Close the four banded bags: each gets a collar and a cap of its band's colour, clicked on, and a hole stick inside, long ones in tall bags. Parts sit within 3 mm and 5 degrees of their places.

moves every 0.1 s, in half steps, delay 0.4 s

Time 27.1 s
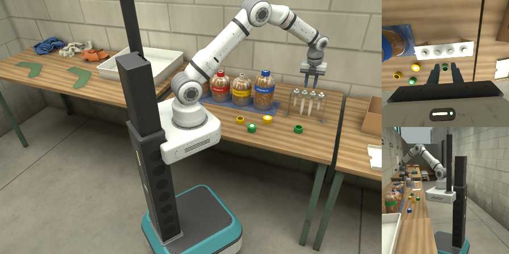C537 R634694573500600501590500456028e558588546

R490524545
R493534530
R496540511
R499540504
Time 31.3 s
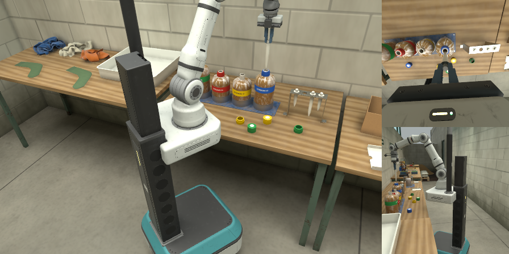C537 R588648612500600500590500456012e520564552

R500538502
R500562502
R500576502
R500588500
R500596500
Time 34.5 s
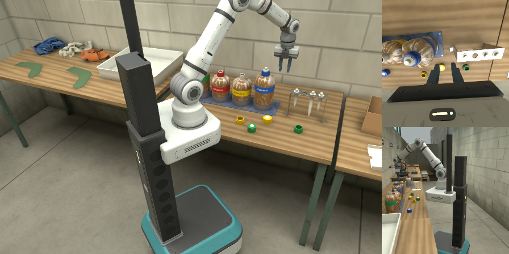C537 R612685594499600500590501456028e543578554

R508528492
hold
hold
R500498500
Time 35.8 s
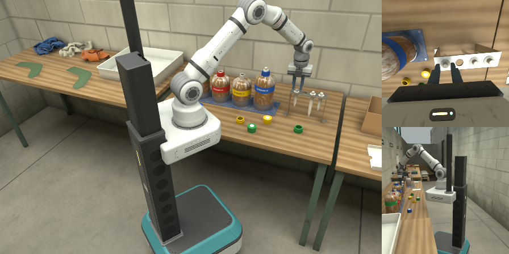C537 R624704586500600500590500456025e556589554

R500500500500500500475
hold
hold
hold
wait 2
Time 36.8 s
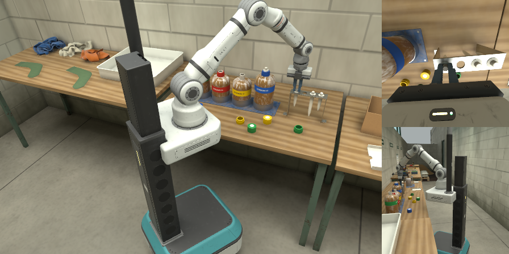C537 R624706586500600500590500456012e557590554

R500408498
R498394500
R497386503
R491386504
R474390512
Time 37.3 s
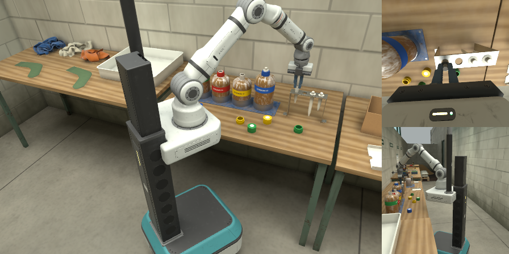C537 R624696586500600500590500456012e553586552

R458400524
R439416536
R424432544
R413448550
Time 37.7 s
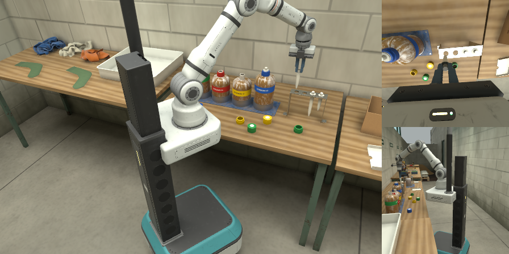C537 R620670588500600500590500455012e544577549

R406462554
R402474557
R402482557
R402490557
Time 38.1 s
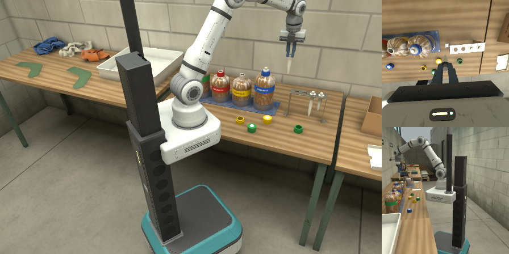C537 R607658596500600500590499456012e532569549

R400496557
R400498557
R400498557502500502500
R400500557
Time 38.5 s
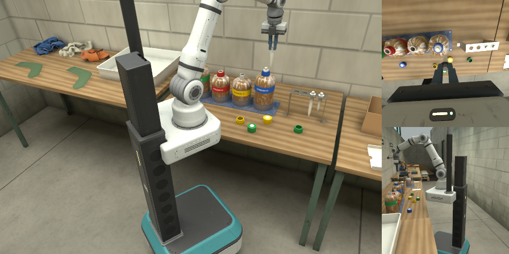C537 R584654609500600499590499456012e520564550

R400504557
R400508557
R402512557
R402518557
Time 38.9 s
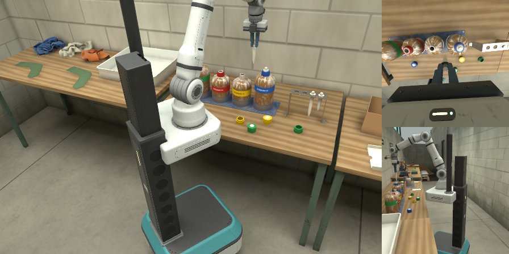C537 R564654620500600500590500455012e511561552

R404528557
R412544553
R422556546
R449558530
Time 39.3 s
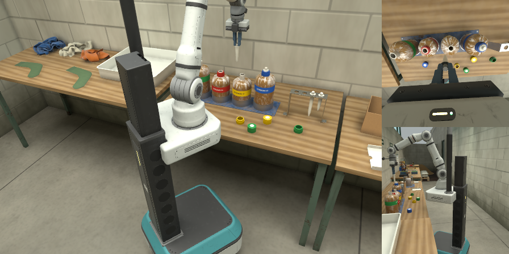C537 R546656631500600500590499455012e505561555

R474550514
R493528504
hold
R500500500
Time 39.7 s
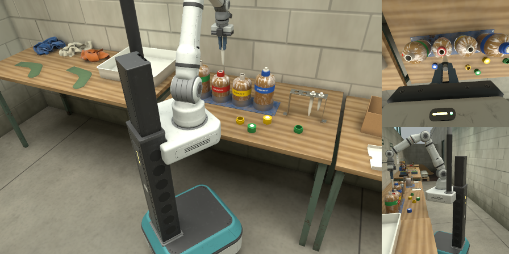C537 R530668640500600500590499455012e501563563

hold
R502502500
R500518500
R500538500
R500560500
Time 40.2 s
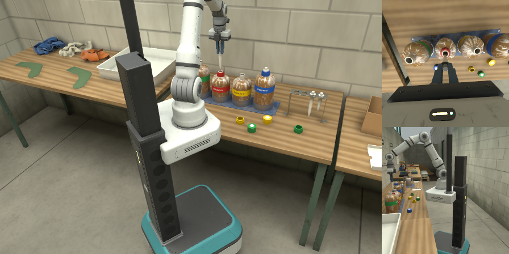C537 R529670640500600500590500455012e502564564

R500574500
R500586502
R500590502
R500570500
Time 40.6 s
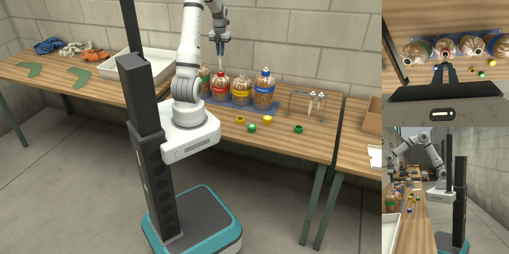C537 R529675640500600500590500455012e503566567

R500542500
R500516498
hold
hold
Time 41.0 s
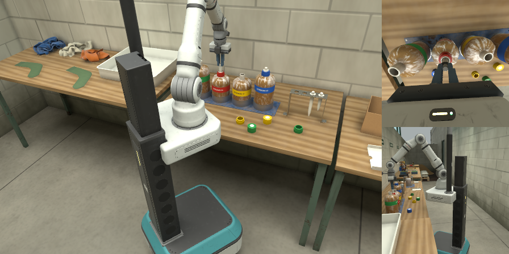C537 R530693640500600500590500455012e506572576

R500500498500500500510
hold
hold
hold
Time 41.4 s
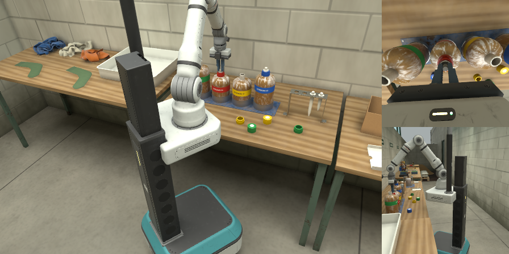C537 R530696640500600500590500455012e507572577

hold
hold
R500474500500500500540
R503452493500500500540
R510454465500500500533
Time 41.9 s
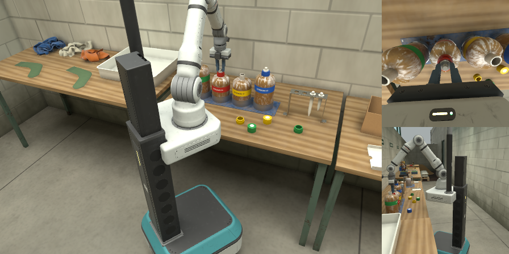C537 R530696640500600500590500455022e507572577

R521480430
R529514411
R531540409
R529554411
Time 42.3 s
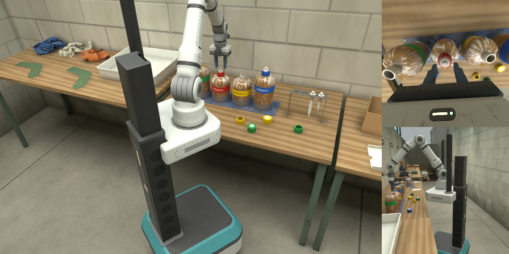C537 R530689638500600500590500455049e505569572

R528558414
R528558414
R528558414
R530558413
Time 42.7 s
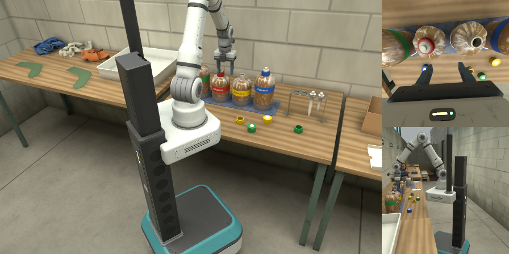C537 R537697617500600500590500455064e509566565

R530560413
R528560414
R526562416
R527562418
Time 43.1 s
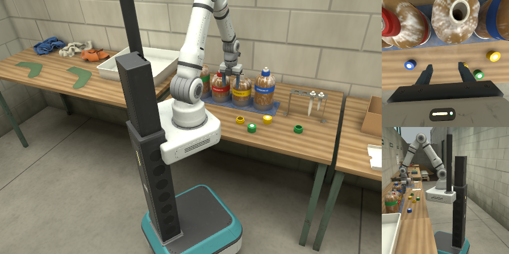C537 R542708602500600500589500455064e516568564

R525562422
R520556442
R511544467
R505524487
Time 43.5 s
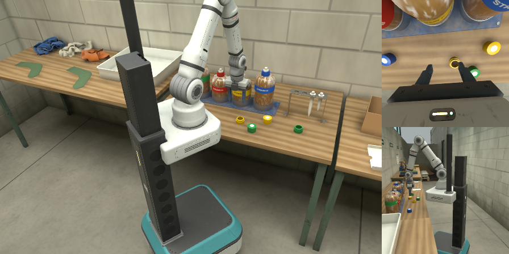C537 R548720584500600500589500455064e528573564

hold
R500500500
hold
hold
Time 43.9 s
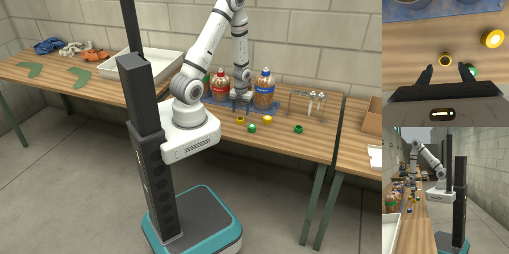C537 R550729576500600500589500455064e537579564

hold
R498524502500500500493
R497550505
R497562505
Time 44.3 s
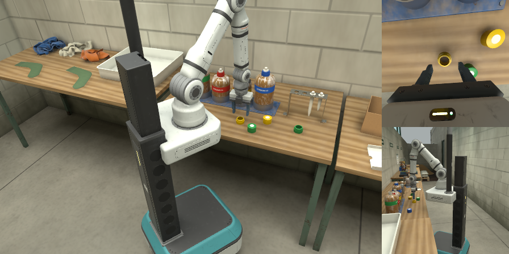C537 R550730576500600500590500455064e537579565

R498552502
R500534500
R500520500
R500510500
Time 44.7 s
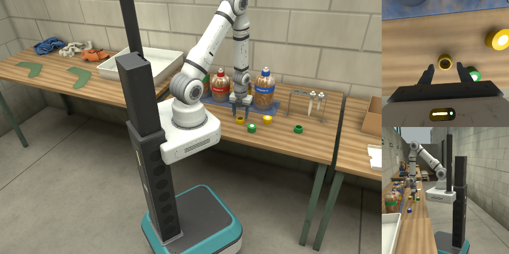C537 R550738577500600500590500455057e542586570

hold
hold
R500498500500500500460
R500500500500500500460
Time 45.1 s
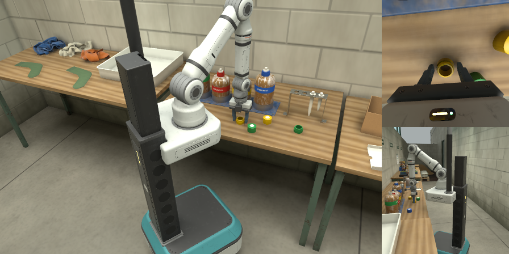C537 R550743577500600500590500455057e546591572

R500500500500500500460
R500500500500500500460
R500500500500500500490
R500500498500500500490
R500500500500500500490
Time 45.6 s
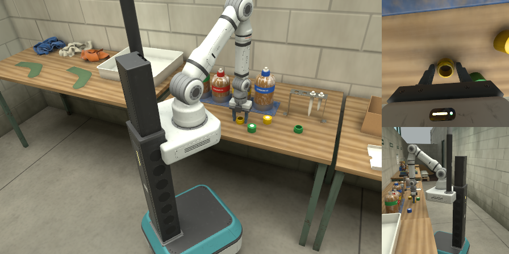C537 R550743577500600500590500455045e546591572

hold
R500498500
hold
hold
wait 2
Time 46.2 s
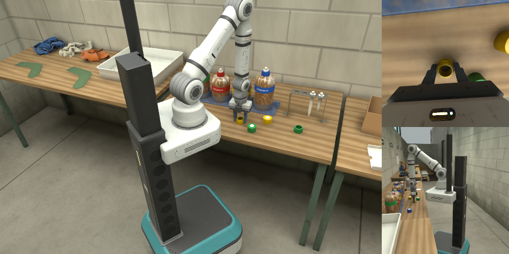C537 R550743577500600500590500455044e546591572

R500474500
R501444504
R502414516
R503402530
R509400547
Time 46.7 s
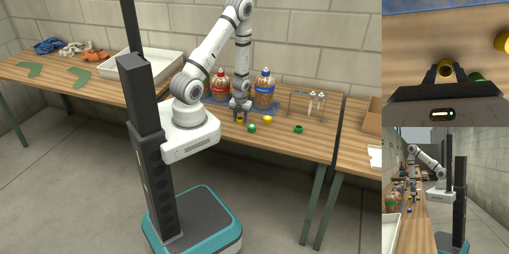C537 R550741577500600500590500455044e545589572

R512406561
R512412571
R513418575
R514422579
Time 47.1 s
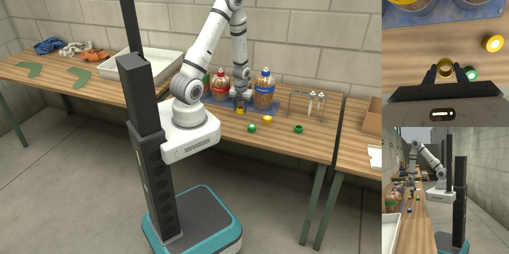C537 R551723582500600500590500455044e531575564

R515424583
R515426585
R516428587502500500500
R516430587
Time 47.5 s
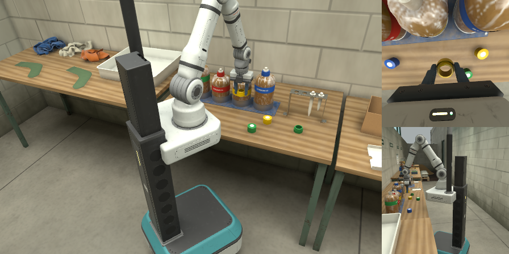C537 R554704600500600500590500455044e521568560

R515434583
R511446567
R509462547
R506480525
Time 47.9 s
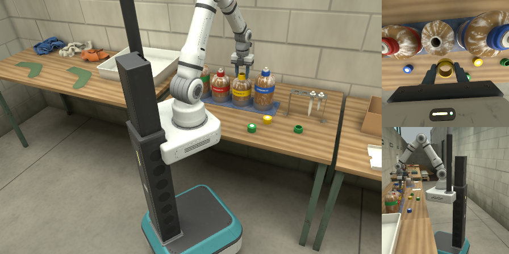C537 R557691615500600500589500455044e516567562

hold
hold
hold
R500526500
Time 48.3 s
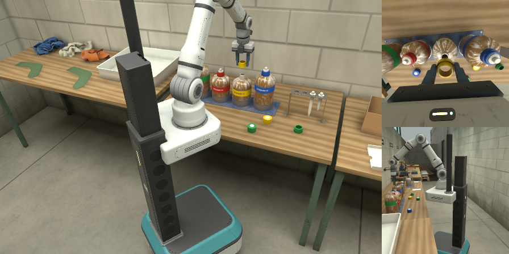C537 R559682626500600500589500455044e516568564

R498552500
R498562500
R500554502
R500546500
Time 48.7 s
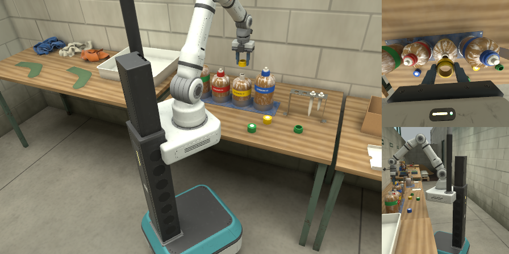C537 R559684626500600501590500455044e516568565

R500544500
R500542500
R500544500
R500540500
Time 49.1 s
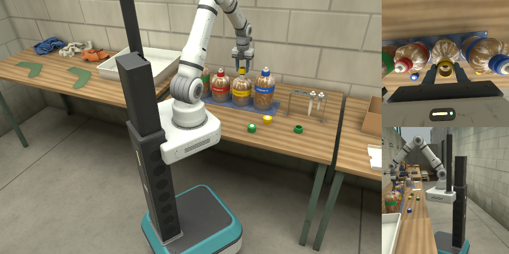C537 R559695626500600500590500455044e520573570

R500534500
R500530500
hold
hold
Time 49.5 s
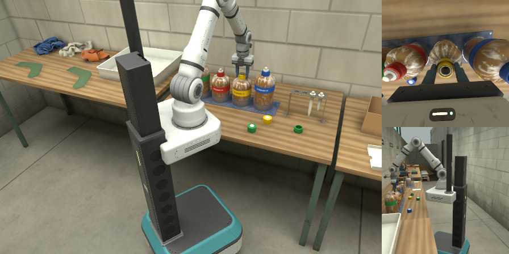C537 R559703626500600500589500455044e523576574

hold
R500526498
R500528498
R500530498
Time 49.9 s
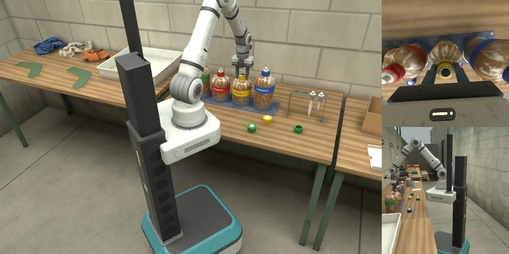C537 R559704626500600501589500455044e523576574

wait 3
R500532500
hold
hold
R500516500
R500504500498500500510
R500500500498500500508
R500500500500500500500
hold
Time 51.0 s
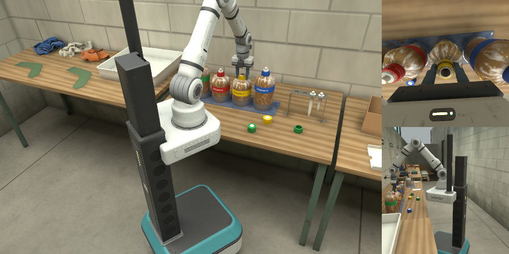C537 R559704626500600501589500455044e523577574

hold
hold
hold
hold
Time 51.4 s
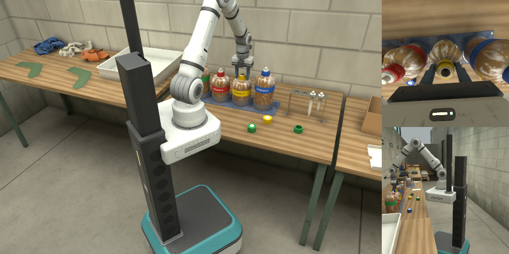C537 R559704626500600501589500455052e523576574

R500482498
R500466498
R498460498
R498468498498500500500
R500480500
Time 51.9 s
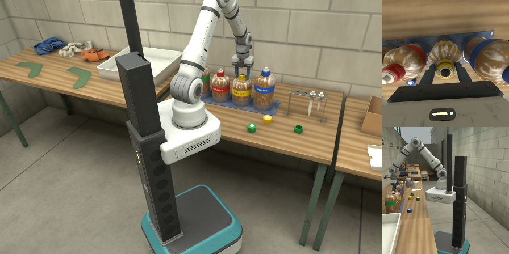C537 R559702626500600501589500455052e522576573

hold
hold
R500500500500500500481
hold
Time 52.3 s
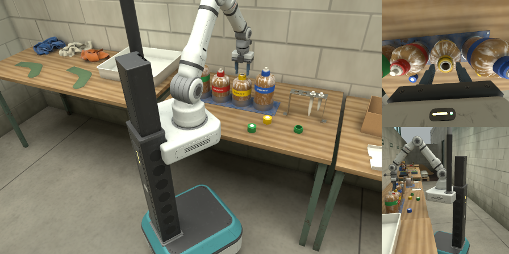C537 R559696626500600500589500455052e520573570

hold
hold
hold
hold
hold
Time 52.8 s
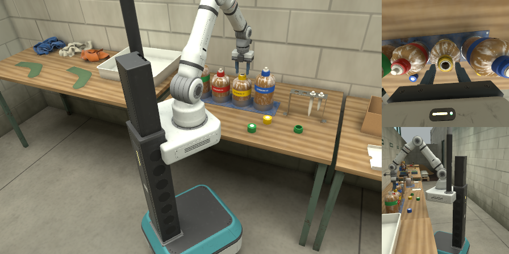C537 R559696626500600500589500455035e520573570

hold
R500512500
R500522500
R500524500
R500524500
R500530500
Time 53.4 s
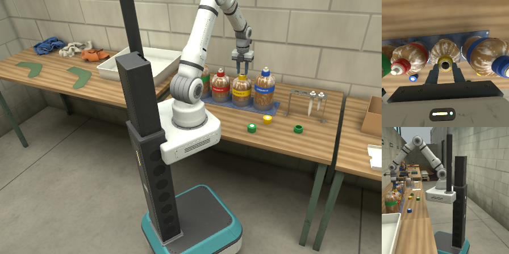C537 R559697626500600500589500455033e520573571

R500532500
R500534500
hold
hold
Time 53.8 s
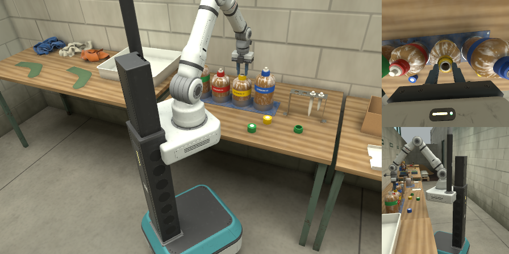C537 R559698626500600501589500455033e521574571

R500508500
R500486500
R500482500
R498484498
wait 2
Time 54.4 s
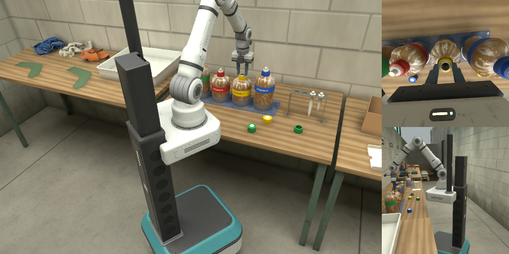C537 R559697626500600500589500455033e520573571

R503472495500500500531
R506442490
R517418478
R532416460
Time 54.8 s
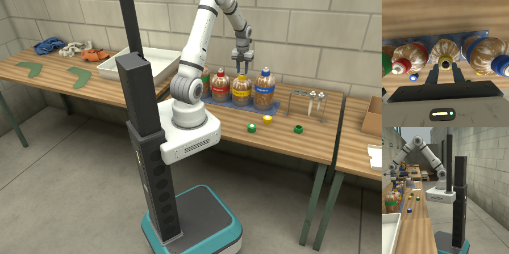C537 R559695626500600500590500455033e520572570

R551436437
R564466420
R568498413
R571518414
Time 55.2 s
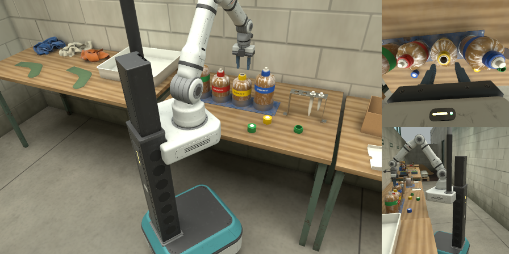C537 R561683623500600500590500456056e517567562

R569534415
R569542415
R567548417
R566550419
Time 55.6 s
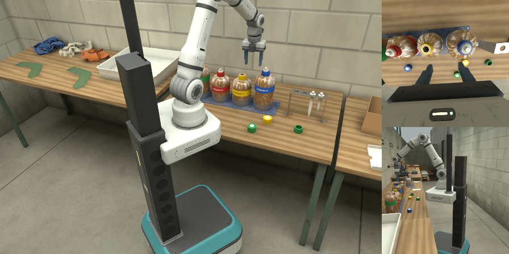C537 R574677607500600500590501455064e520565553

R564552420
R566552419
R564554420
R564558422
